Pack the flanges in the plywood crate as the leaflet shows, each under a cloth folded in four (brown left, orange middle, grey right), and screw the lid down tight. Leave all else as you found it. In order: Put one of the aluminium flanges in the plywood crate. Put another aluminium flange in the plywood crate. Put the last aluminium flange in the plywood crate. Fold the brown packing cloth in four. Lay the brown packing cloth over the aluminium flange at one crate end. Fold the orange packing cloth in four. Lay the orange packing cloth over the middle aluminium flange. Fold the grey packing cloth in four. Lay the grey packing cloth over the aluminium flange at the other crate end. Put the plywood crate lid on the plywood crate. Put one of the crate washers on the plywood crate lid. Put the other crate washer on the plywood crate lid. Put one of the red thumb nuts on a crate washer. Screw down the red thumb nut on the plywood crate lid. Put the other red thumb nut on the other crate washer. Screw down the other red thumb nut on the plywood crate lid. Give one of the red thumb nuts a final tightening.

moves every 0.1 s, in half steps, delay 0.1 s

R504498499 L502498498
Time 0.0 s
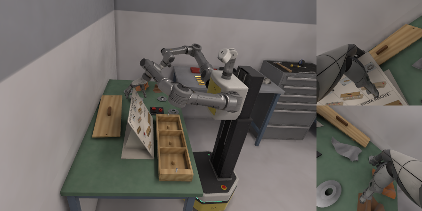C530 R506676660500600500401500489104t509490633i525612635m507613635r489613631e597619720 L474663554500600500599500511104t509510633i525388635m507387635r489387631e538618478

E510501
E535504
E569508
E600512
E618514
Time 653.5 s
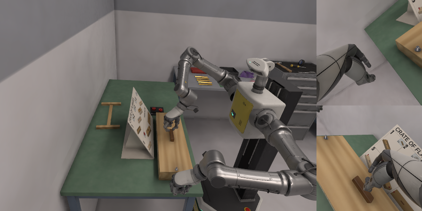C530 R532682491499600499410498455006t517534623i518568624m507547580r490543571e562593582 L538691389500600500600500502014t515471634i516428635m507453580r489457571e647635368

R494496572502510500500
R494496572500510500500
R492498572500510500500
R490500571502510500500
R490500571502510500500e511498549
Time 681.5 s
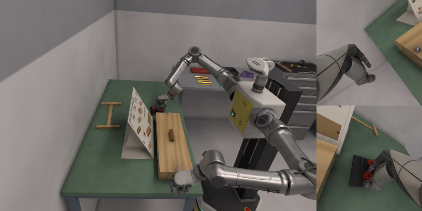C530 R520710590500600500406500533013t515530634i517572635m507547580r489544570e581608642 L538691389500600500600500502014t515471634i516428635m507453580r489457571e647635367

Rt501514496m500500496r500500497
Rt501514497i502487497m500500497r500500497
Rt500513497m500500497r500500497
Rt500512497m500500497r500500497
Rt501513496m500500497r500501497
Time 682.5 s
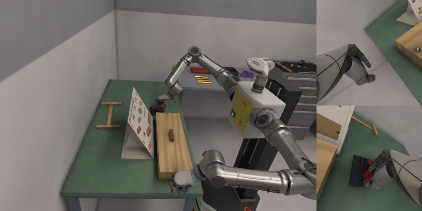C530 R520710590500600500406500533012t515532634i517572635m507547569r489545561e581608642 L538691389500600500600500502014t515471634i516428635m507453580r489457571e647635367

Rt501513496r500502499
R500498500t501513496m500501499
R500492500t501513496
R502484502t500513497
R504472502t500513497
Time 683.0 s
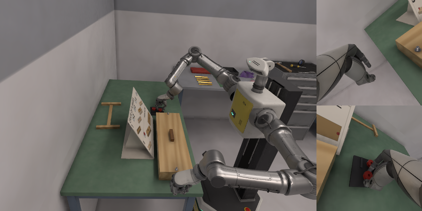C530 R519709590500600500406500533012t515532634i517572635m507548568r489547560e581607643 L538691389500600500600500502014t515471634i516428635m507453580r489457571e647635367

R502464500t500513497
R502460498t500513496
R504460494500498500500t500513496
R507462490t500513496
R509464487500496500500t500513496e504480492
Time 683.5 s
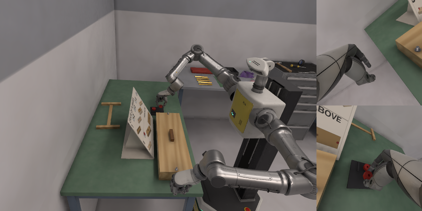C530 R520699588500600500405500533012t515532634i517572635m507548568r489547560e585603644 L538691389500600500600500502014t515471634i516428635m507453580r489457571e647635367

R511466481t500513497
R511466479500496500500t500513497
R511466479500496500500t500512497
R511468479500496500500t500513496
R513470477500496500500t500513496
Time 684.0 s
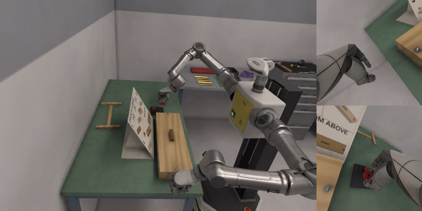C530 R523690583500600500404500529012t515532634i517572635m507548568r489547560e587599642 L538691389500600500600500502014t515471634i516428635m507453580r489457571e647635367

R514474475500494500500t500513496
R516480473500494500500t500513496
R518488469500494500500t500513497
R518494465500492500500t500513497
R518496465500492500500t500513497
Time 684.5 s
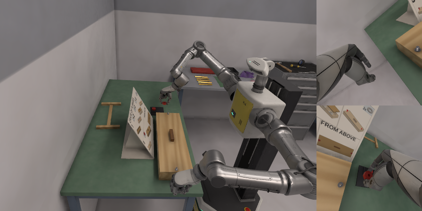C530 R526685574499600500403499523012t515532634i517572635m507548568r489547560e585596639 L538691389500600500600500502014t515471634i516428635m507453580r489457571e647635367

R520496465500492500500t500513496
R520496465500492500500t500513496
R518498465500494500500t500513496e484490473
R518500467498494498500t500513496e484490473
R518506471498494498500t500512497
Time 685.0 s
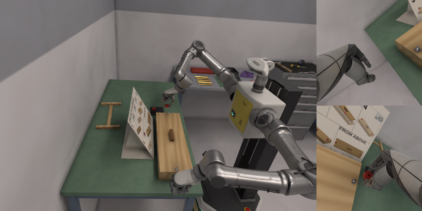C530 R531685564500600500401500517012t515532634i517572635m507548568r489547560e581594633 L538691389500600500600500502014t515471634i516428635m507453580r489457571e647635368

R516510475500496500500t500512497
R509512483t500512497
R507510490t500513497
Rt500513496
Rt500513496
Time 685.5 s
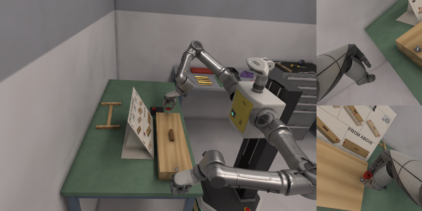C530 R533688560500600500401500515013t515531634i517572635m507548568r489547560e578594629 L538691389500600500600500502014t515471634i516428635m507453580r489457571e647635367

R502498502t500513496
Rt500513497
Rt500513497
Rt500513497
Rt500513496
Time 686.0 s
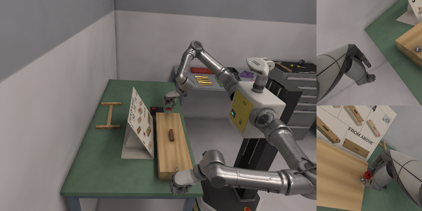C530 R533688560500600500401500515012t515531634i517572635m507548568r489547560e578594629 L538691389500600500600500502014t515471634i516428635m507453580r489457571e647635367

Rt500513496
Rt500513496
R502500502t500513497
R502502502t500513497
R502504502t500513497
R502506502t500513496
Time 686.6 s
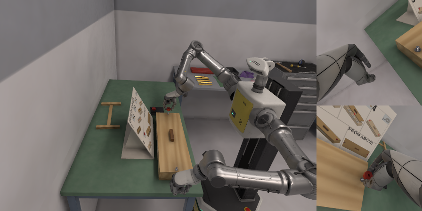C530 R533688560500600500401500515012t515531634i517572635m507548568r489547560e578594629 L538691389500600500600500502014t515471634i516428635m507453580r489457571e647635367

R502506502t500513496
R502506502t500513496
R502506502t500513497
R502506502t500513497
R502506502t500513497
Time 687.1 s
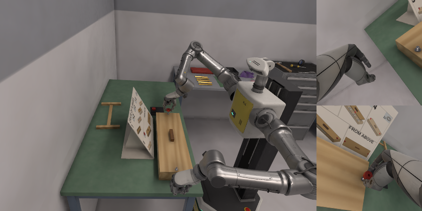C530 R533690560500600500401500515012t515531634i517572635m507548568r489547560e577595629 L538691389500600500600500502014t515471634i516428635m507453580r489457571e647635367

Rt500513496
Rt500513496
Rt500513496
Rt500513496
Rt500513497
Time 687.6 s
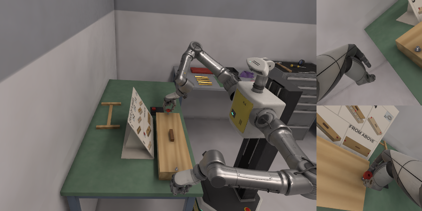C530 R533691560500600500401500515012t515531634i517572635m507548568r489547560e576596629 L538691389500600500600500502014t515471634i516428635m507453580r489457571e647635367

Rt500513497
Rt500513497
Rt500513496
R502500502t500513496
Rt500513496
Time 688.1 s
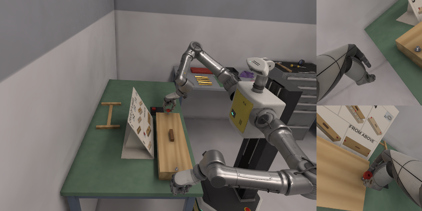C530 R533691560500600500401500515012t515531634i517572635m507548568r489547560e576596629 L538691389500600500600500502014t515471634i516428635m507453580r489457571e647635367

R502500502t500513496
R502500502t500513497
Rt500513497
R502500502t500512497
Rt500513496
Rt500513496
Rt500513496
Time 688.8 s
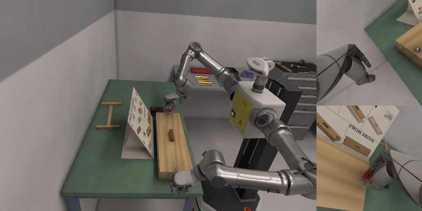C530 R533691560500600500401500515012t515531634i517572635m507548568r489547560e576596629 L538691389500600500600500502014t515471634i516428635m507453580r489457571e647635367

R502500502t500513497
Rt500512497
Rt500512497
Rt500513496
R502500502t500513496
Rt500513496
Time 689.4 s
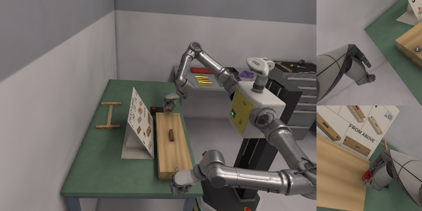C530 R533692560500600500401500515012t515531634i517572635m507548568r489547560e576596629 L538691389500600500600500502014t515471634i516428635m507453580r489457571e647635367

Rt500513497
Rt500512497
R502500502t500512497
Rt500513496
Rt500513496
Rt500513497
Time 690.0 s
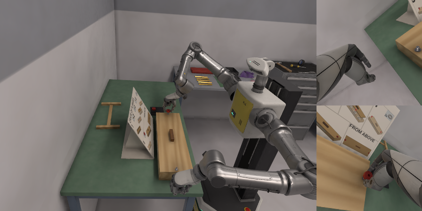C530 R533692560500600500401500515012t515531634i517572635m507548568r489547560e576596629 L538691389500600500600500502014t515471634i516428635m507453580r489457571e647635367

Rt500512497
Rt500512497
Rt500513496
R502500502t500513496
Rt500513497
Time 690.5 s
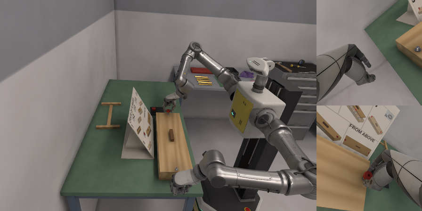C530 R533692560500600500401500515012t515531634i517572635m507548568r489547560e576596629 L538691389500600500600500502014t515471634i516428635m507453580r489457571e647635367

R502502502t500512497
Rt500512497
Rt500513496
R502500502t500513496
Rt500513497
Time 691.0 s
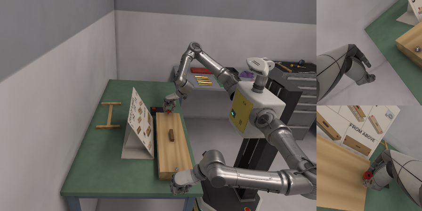C530 R533693560500600500401500515012t515531634i517572635m507548568r489547560e576596629 L538691389500600500600500502014t515471634i516428635m507453580r489457571e647635367

R502502502t500512497
Rt500512497
Rt500513497
R502500502t500513497
R502502502t500513496
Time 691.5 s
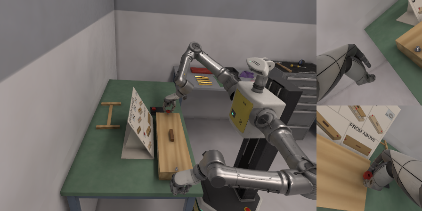C530 R533693560500600500401500515013t515531634i517572635m507548568r489547560e575597629 L538691389500600500600500502014t515471634i516428635m507453580r489457571e647635367

R502504502t500513496
Rt500513496
R502502502t500513497
R502502502t500513497
Rt500513497
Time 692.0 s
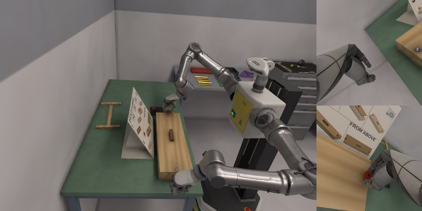C530 R533694560500600500401500515013t515531634i517571635m507548568r489547560e575597628 L538691389500600500600500502014t515471634i516428635m507453580r489457571e647635367

Rt500513496
Rt500513496
Rt500513496
Rt500513497
R502500502t500513497
Rt500513497
R502502502t500513496
Rt500513496
Rt500513496
Rt500513497
Rt500513497
R502502502t500513497
Rt500513497
Rt500513497
Rt500513497
Rt500513496
Rt500513496
Rt500513496
Rt500513497
Rt500513497
Rt500513497
Rt500513497
Rt500513497
Rt500513497
Rt500513496
Rt501513497i501489497
Rt501511497i501490497
Rt501510498i501491498
Rt500510498
Rt500509498i501492498
Rt500509498
Rt500508498i501492498
Rt500508498i501493498
hold
Rt501508498
Rt501508498i501493499
Rt501508498
Rt501508499
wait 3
R502502502500508500500
R500502502500520500500
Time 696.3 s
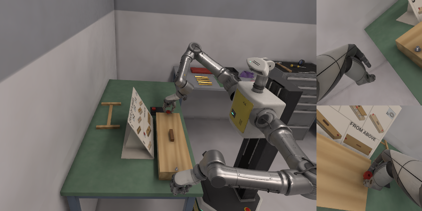C530 R533694560500600500402500517013t515531634i517572635m507548568r489547560e575597628 L538691389500600500600500502014t515471634i516428635m507453580r489457571e647635367

R500504502498528500500
R502504502500532500500
R502502502500532500500
R502502502500532500500
R502504502500532500500
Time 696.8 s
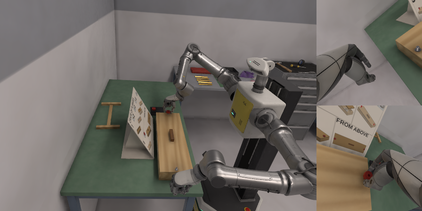C530 R533694560500600499410500544013t515531634i517572635m507548568r489547560e570598622 L538691389500600500600500502014t515471634i516428635m507453580r489457571e647635368

R502504502500532500500
R502502502500532500500
R502502502502532500500
R502504502502532500500
R502504502500532500500
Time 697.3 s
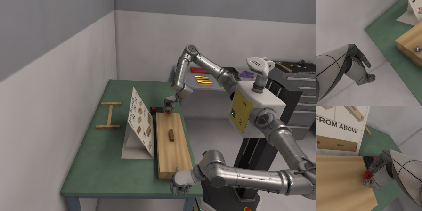C530 R533694560500600500426500568013t515531634i517572635m507548568r489547560e566599615 L538691389500600500600500502014t515471634i516428635m507453580r489457571e647635368

R502502504500532500500
R502502504500532500500
R502504502500532500500
R502504502500532500500
R502502502500532500500
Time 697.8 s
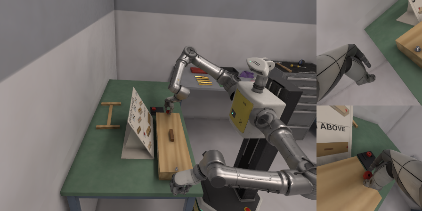C530 R533694560499600500449500586013t515531634i517572635m507548568r489547560e563601610 L538691389500600500600500502014t515471634i516428635m507453580r489457571e647635367

R502502504500530500500
R502504502500522500500
R502504502500512500500
hold
hold
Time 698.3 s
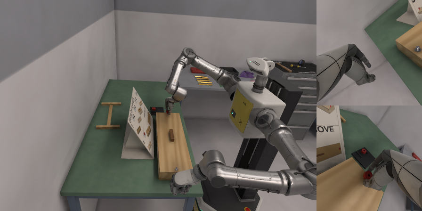C530 R533694560499600500464500593013t515531634i517572635m507548568r489547560e562602608 L538691389500600500600500502014t515471634i516428635m507453580r489457571e647635368

R502502504500506500500
R502502504500534500500
R502504504500562500500
R502504502500576498500
R502502502500578498500
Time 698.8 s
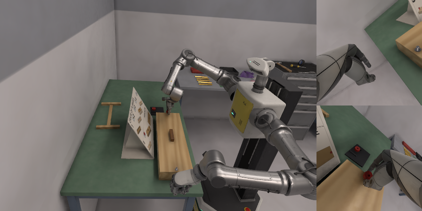C530 R533694560500600500501500600013t515531635i517572635m507548568r489547560e559606605 L538691389500600500600500502014t515471634i516428635m507453580r489457571e647635367

R502502502500576500500
R502504504500576500500
R502504504498578500500
R502502504498578500500
R502502504500576500500
